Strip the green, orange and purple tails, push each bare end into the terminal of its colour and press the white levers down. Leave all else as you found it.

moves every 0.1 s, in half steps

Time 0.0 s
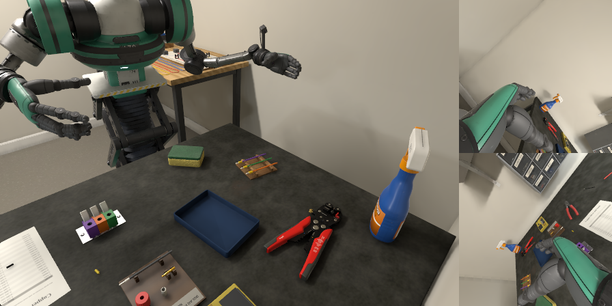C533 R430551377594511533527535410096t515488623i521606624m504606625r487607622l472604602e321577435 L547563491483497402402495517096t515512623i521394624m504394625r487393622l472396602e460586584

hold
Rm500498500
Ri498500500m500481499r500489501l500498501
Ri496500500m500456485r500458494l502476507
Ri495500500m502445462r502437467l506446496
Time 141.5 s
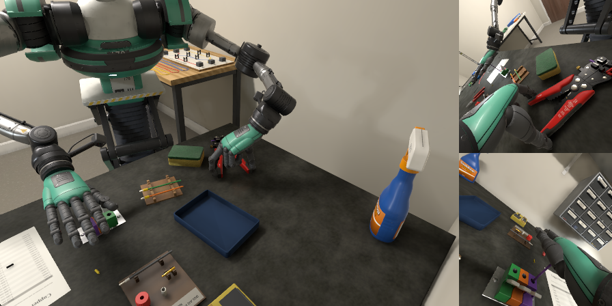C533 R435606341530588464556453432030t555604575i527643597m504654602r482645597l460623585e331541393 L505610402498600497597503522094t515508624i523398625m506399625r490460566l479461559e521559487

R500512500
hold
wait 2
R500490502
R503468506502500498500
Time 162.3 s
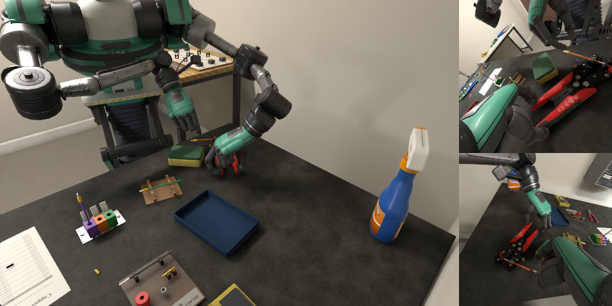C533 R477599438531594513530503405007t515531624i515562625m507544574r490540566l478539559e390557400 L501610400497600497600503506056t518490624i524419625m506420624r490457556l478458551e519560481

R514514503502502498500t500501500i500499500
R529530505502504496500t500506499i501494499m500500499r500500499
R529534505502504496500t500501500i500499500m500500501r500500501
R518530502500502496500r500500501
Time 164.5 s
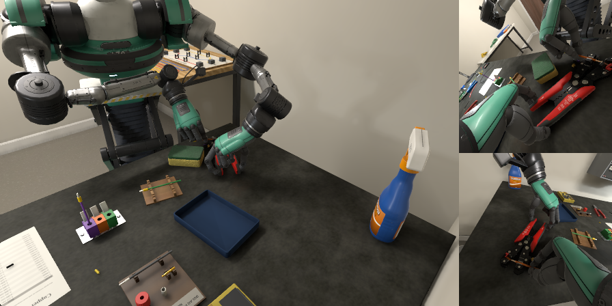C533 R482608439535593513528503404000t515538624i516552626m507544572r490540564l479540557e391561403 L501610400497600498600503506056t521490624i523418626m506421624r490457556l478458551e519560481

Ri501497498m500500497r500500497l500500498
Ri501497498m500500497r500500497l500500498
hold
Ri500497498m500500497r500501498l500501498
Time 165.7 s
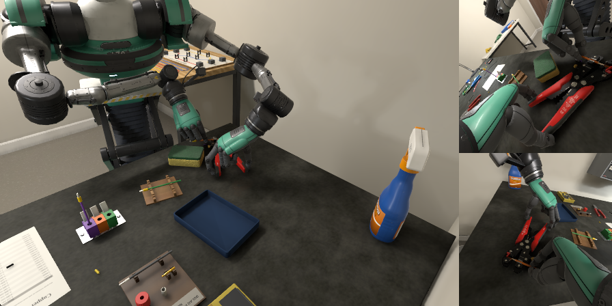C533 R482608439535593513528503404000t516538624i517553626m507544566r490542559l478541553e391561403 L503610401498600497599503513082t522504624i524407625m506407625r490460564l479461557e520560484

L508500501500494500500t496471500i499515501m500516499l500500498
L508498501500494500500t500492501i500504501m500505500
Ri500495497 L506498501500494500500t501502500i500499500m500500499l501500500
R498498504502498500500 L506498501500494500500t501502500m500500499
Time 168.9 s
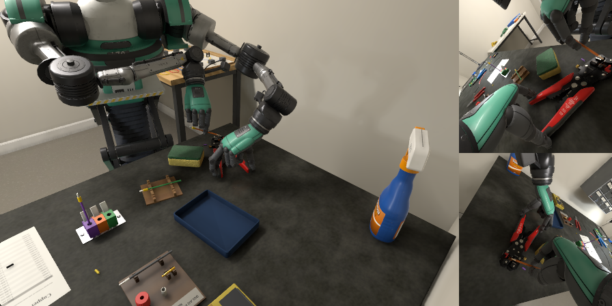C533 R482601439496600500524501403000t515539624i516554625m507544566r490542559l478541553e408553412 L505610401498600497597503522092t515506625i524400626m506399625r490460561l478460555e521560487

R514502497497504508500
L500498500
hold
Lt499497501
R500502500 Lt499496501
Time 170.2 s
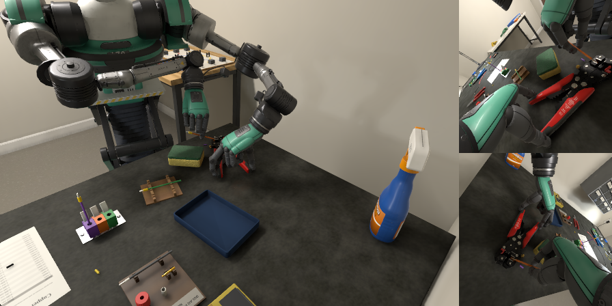C533 R479604438493600500523501403000t515539624i516554625m507544566r490542559l478541553e407555412 L505610401498600497597503522091t514505625i523400626m506398625r490460561l478460555e521560487

R473492493e484496481
R477484494e486490483
R483472496
R490464497 Lm500501501
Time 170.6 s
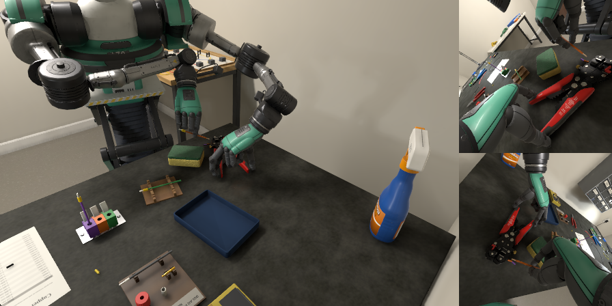C533 R474601436493600500523501403000t515539624i516554625m507544566r490542559l478541553e404553408 L505610401498600497597503522091t514504625i523399626m506398625r490460561l478460555e521560487

R494472499 Li500498499
R498488500 Li500497499
Lt501495500i501497498m500502500
Li501497498
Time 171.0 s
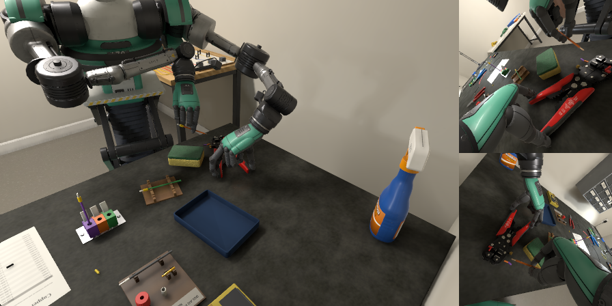C533 R473597436493600500523501403000t515539624i516554625m507544566r490542559l478541553e404552408 L505610401498600497597503522091t514504625i523399626m506398626r490460561l478460555e521560486

R500498498500500502500
R492486483497496506500 Lt501496501i500497498
R485470465491490511500e492466479 Li500496498m500503500
R477456446487486515500e485442467 Li500496498
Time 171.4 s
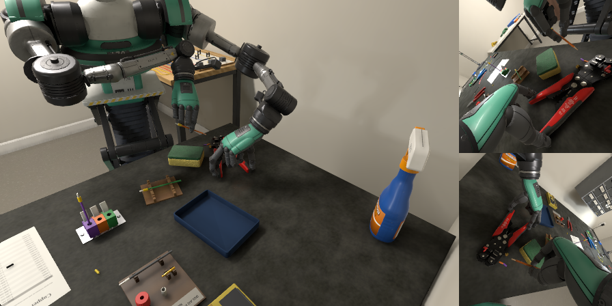C533 R472595432489599497526500403000t515539624i516554625m507544566r490542559l478541553e403550406 L505610401498600497597503522091t515504624i524398626m506398626r490460561l478460555e521560487

R469448433484482522500e478430464 Li500496498
R464448421480480526500e470428465 Li500496498
R462454417478478526500e465428467
R461462411477476528500t499505498i501494498e459436470 Li500495498
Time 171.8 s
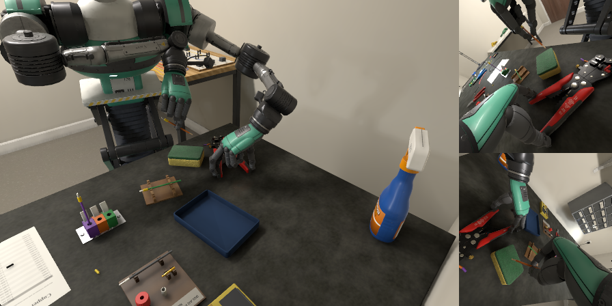C533 R464585417475595482540493408000t515539624i516554625m507544566r490542559l478541553e398535399 L505610401498600497597503522091t515504625i523398625m506398626r490460561l478460555e521560487

R459470409477476528500e453446472 Lm499504501
R457480408477476528500e449454475
R457486408477474530500 Li501500500m500504500
R457490408477474530500 Li500502501m500504500
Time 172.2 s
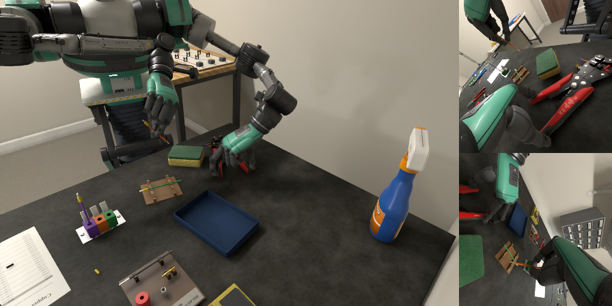C533 R457580400463585464555489417000t514539624i516554625m507544566r490542559l478541553e388525393 L505610401498600497598503522092t515504625i523397625m506398626r490460561l478460555e521560487

R457494408477474530500 Lm500504500
R455500408475474529500t502505499 Li500502500
R455508408475474529500e449470489 Lm500504500
R453518408477476528500e451476491 Li500502501
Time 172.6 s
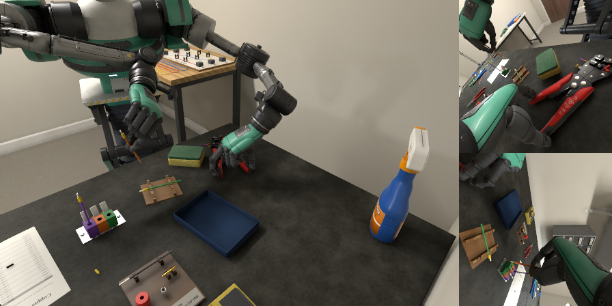C533 R448579380455569443571489431000t514539624i516554625m507544566r490542559l478541553e377519390 L505610401498600497597503522091t515504625i523399626m506399626r490460561l478460555e521560487

R455526410477476528500e455484492
R458538416478478526500e465498493
R462540423480478524500
R470536441486484517500 Li500503501
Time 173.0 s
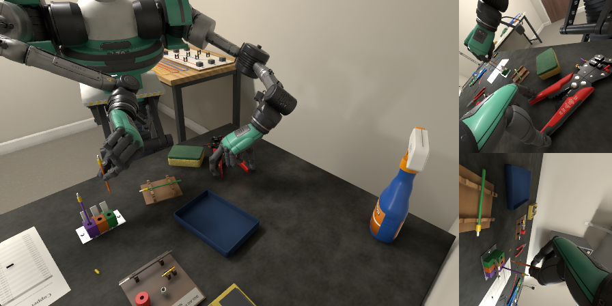C533 R438585359454547424584495446000t515539624i516554625m507544566r490542559l478541553e370518389 L505610401498600497597503522091t515505625i524399626m506399625r490460561l478460555e521560487

R478524460489488513500e475514494
R488514481 Lt499495501
Lm500503501
hold
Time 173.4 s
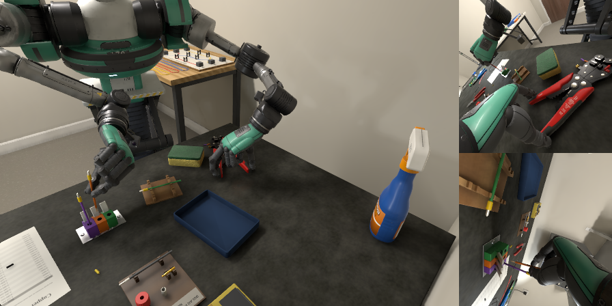C533 R435588353456540420587498451000t515539624i516554625m507544566r490542559l478541553e367520388 L505610401498600497597503522091t515505625i524400626m506399626r490460561l478460555e521560487

hold
hold
R500498500
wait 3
R500500500
hold
Lm501503500
hold
hold
Li499503501
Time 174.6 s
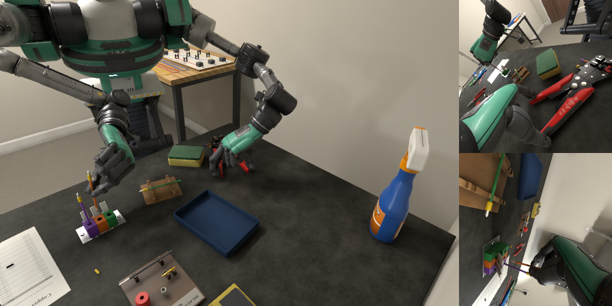C533 R435588353456541420587498451000t515539624i516554625m507544566r490542559l478541553e367520388 L505610401498600497597503522090t514505625i523400626m506399626r490460561l478460555e521560487

hold
hold
Lm500502500
hold
Lm499502500
Li500503501
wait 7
Lt501495501
hold
Lm501502501
hold
hold
R498506498499498494500 Lm500502500
R496514496499498488500
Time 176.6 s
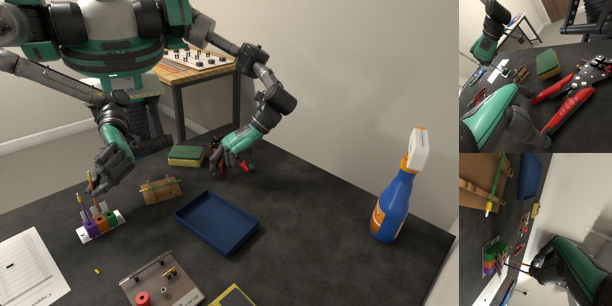C533 R435588353457541420587497451000t515539624i516554625m507544566r490542559l478541553e366520388 L505610401497600497597503522091t515505625i524400626m506399626r490460561l478460555e521560486

R496516496499500488500
R496514496499500492500e490522497
R498512498e490526497
R500512500e490526497
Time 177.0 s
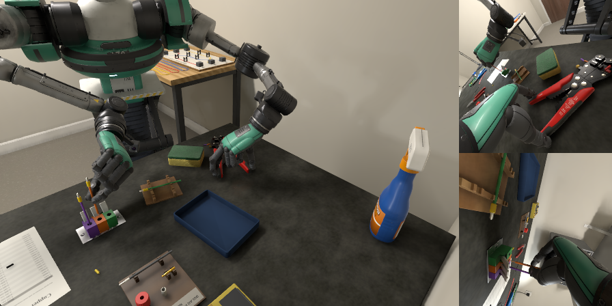C533 R435592352459543420587491451000t515539624i516554625m507544566r490542559l478541553e364524387 L505610401498600497597503522091t515505625i524400626m506399626r490460561l478460555e521560487

R500510500 Lt500495501
R498512500
hold
hold
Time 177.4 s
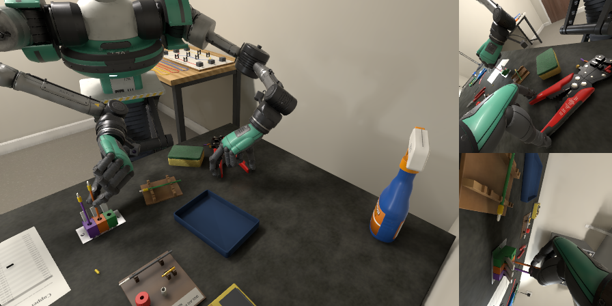C533 R435594352459543419587491451000t515539624i516554625m507544566r490542559l478541553e363527387 L505610401498600497597503522091t515505625i524400626m506399626r490460561l478460555e521560487

hold
R500502500 Lm499501500
hold
R500502500 Lt499495501
R500502500
hold
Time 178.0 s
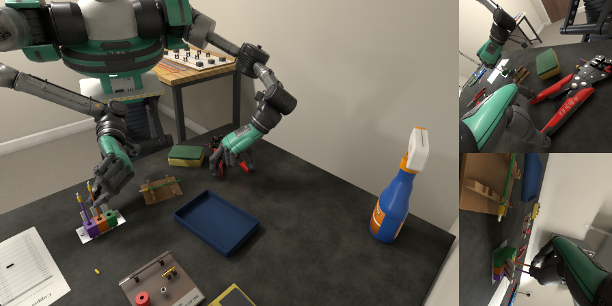C533 R435594352460543419587491452000t514539624i516554625m507544566r490542559l478541553e364527387 L505610401498600497597503522091t514505625i523400626m505399626r490460561l478460555e521560487

hold
Rt502504499i501496499 Lm500502499
Rt500501500i500499500
Rt500499500i500501500 Lm501501500
Rt500498500 Lt500495500
Rt500498500i500502500
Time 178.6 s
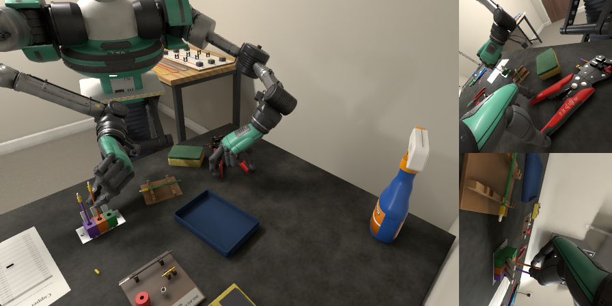C533 R435594352460543419587491452000t514538624i516555625m507544566r490542559l478541553e364527387 L505610401498600497597503522091t514505625i523400626m506399625r490460561l478460555e521560487

Rt500497500 Lt501495501
Rt500496500i499504500 Lt501495501
Rt501497500i499504500m500500502r500500502l500499502
Rt501498500i499504500m500501504r500500503l500499504 Lm500502501
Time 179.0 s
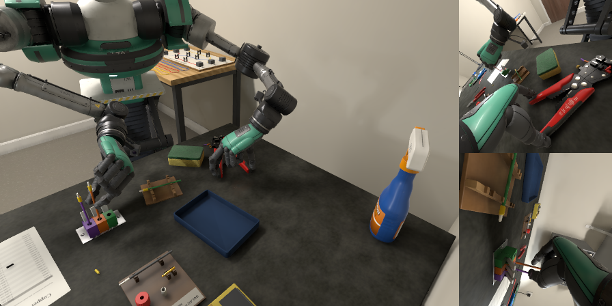C533 R435595352460543419587491452001t514534624i516558625m507544566r490542559l478541553e364527387 L505610401498600497597503522091t514505624i524400626m506399625r490460561l478460555e521560487

Rm500500504r500500504
Rt500499500m500501504r500501503l500500503
Rm500500502r500500502
Rm499500502r500500502l501500502
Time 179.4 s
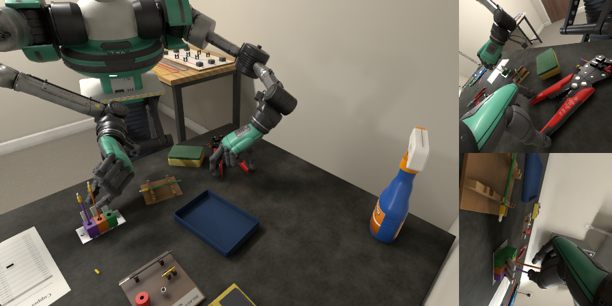C533 R435594352460543419587491452005t515533624i515561626m507544571r490542563l478540557e364527387 L505610401497600497597503522090t515505624i524400626m506399626r490460561l478460555e521560487

Rm499500502
Rr500499501 Li499503500
Rm500500502r500499501l500499501 Lm499502500
Rm500499501
Rr500499501
Li500501500
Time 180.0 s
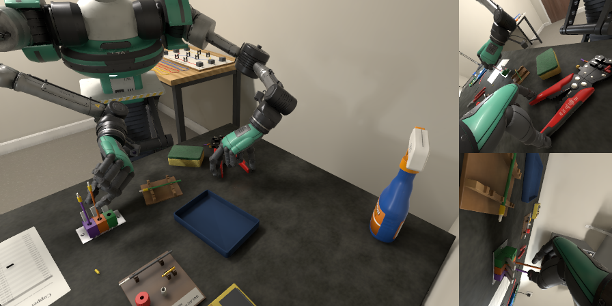C533 R435594352460543419587491452005t515533624i515561626m506544574r490540566l478539560e364527387 L505610401497600497597503522090t515505624i523401626m506400626r490460561l478460555e521560487

Lm501500500
Li501499499
hold
Li501498499
Li500497499
Li500497498
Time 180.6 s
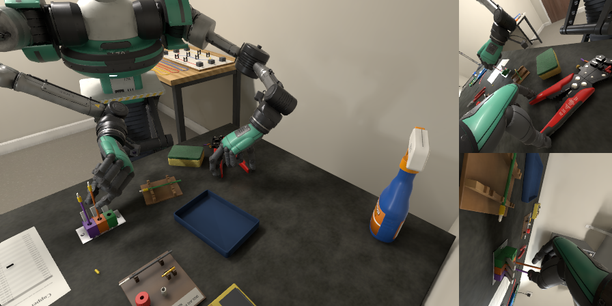C533 R435594352460543419587491452005t515533624i515561626m506544574r490540566l478539560e364527387 L505610401497600497597503522091t515505624i524400626m506399626r490460561l478460555e521560487

Li500497498m499500500
Lt500495501i500497498
Li500496498
hold
Li501496498
Li501496498
Li501496498
Lm500502501
Li500496498
Lm500503501
Li500496498m500503500
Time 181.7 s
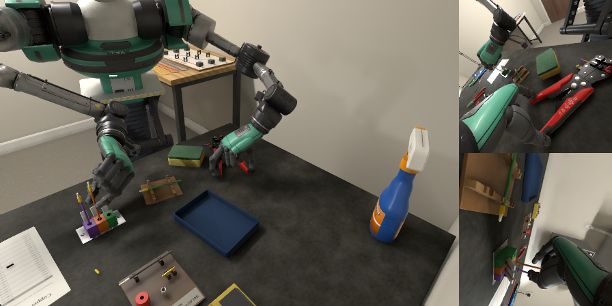C533 R435594352460543419587491452005t515533624i515561626m506544574r490540566l478539560e364527387 L505610401498600497598503522091t514504625i524398625m506397626r490460561l478460555e521560487

R505498508 Lm500504500
R512496523500500498500
R517488533505500491500 Li500501500
R517474531512500479500 Lt501496501i500502501
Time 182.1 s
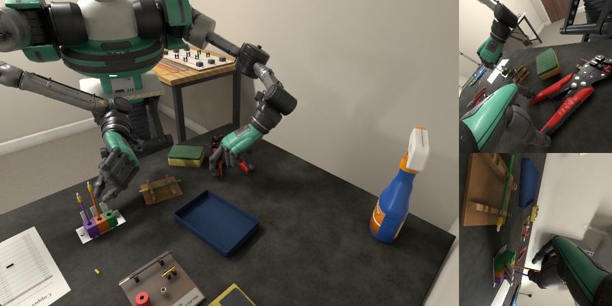C533 R437593357461547420587489451005t515533624i515561626m506543574r490540566l478539560e365528387 L505610401498600497597503522090t515504625i523399626m506398626r490460561l478460555e521560487

R510462519519500468500e464484499
R505458510524500458500e442484500
R504458500528500453500e432490503
R505466489531500451500e428500505 Li500502500
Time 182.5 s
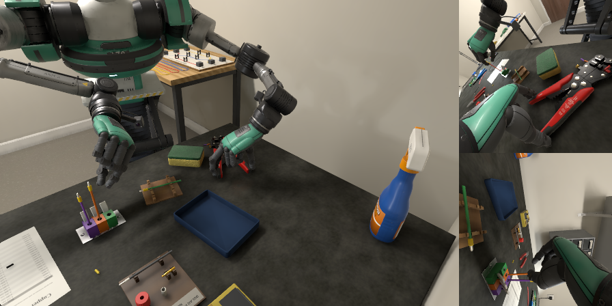C533 R439586359479569431581473448005t515533624i515561626m506543574r490540566l478539560e355525387 L505610401498600497597503522091t515504625i524399626m506398626r490460561l478460555e521560487

R508472477531500451500e433504508 Li500502501m501504500
R509482467529500451500e439512510
R508486461527500451500 Li500502501
R506492461528500453500 Lm500503500
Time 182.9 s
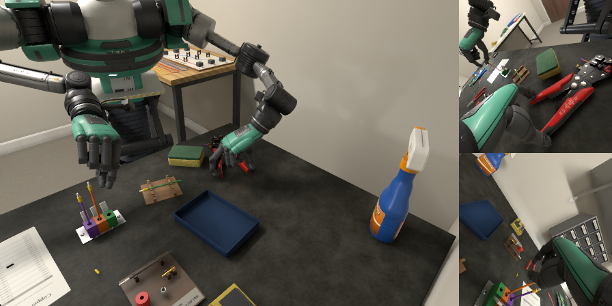C533 R442583353505585447569459440005t515533624i515561626m506543574r490540566l478539560e342527389 L505610401498600497597503522090t515504625i524399626m506399625r490460561l478460555e521560486

R507492465524500459500 Li500503501
R505496473519500468500
R502498484512500479500 Lt499495501
R501498492
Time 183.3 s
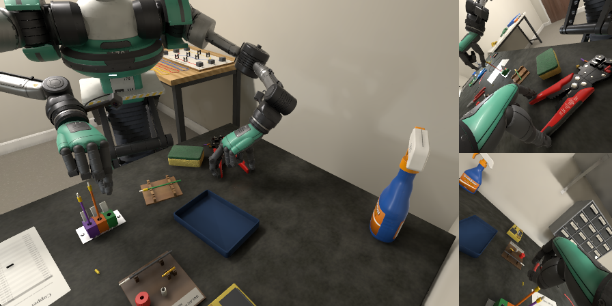C533 R444582348523588458560453435005t515533624i515561626m506543574r490540566l478539560e335531391 L505610401498600497597503522090t515504625i524399626m506399625r490460561l478460555e521560486

R500498498
Lm499502501
hold
Li499503501
Rt506502500i500506501m500500502
Rt530515496i500528501m499503520r500499508l501500502
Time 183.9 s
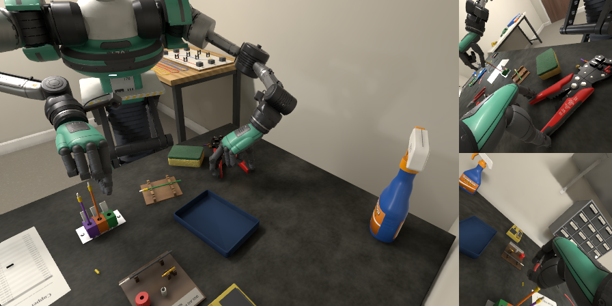C533 R444582348523588458560453435005t519534624i515565626m506543576r490540566l478539560e335531391 L505609401498600497597503522090t515504625i523400626m506399626r490460561l478460555e521560487

Rt546532483i503556491m498531546r498512538l500501517
Rt542547467i508565478m498583541r493557553l491526541
Rt517552458i509548475m499599508r493600523l480568533 Li500503501
Rt491543465i508526480r495589492l479578506
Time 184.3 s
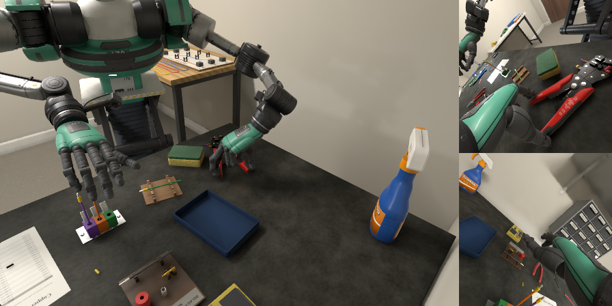C533 R444582348523588458560453435031t568588586i523635605m504634618r483618617l464585605e335531391 L505609401498600497597503522090t514504625i523400626m506399626r490460561l478460555e521560487

Rt489523481 Lm500503500
Rt494507494i502506494m501510491r500512489l499518488
Rt497501500i501503497m500507494r500504495l502507493
R496512496m500505495 Lt500495500
